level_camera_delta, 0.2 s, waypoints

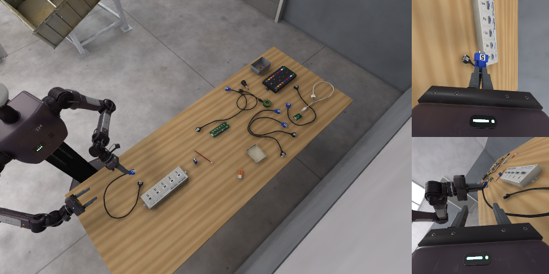R -671 1338 363, 77 3 64, 43 71 -56, 58. L -498 1342 497, 59 73 -34, 35 -61 -71, 6. Base. Camera 1505, -2 88 48, 100 2 0

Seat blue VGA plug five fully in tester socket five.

R512503504480500484500 L465497467491495505494 B500500500
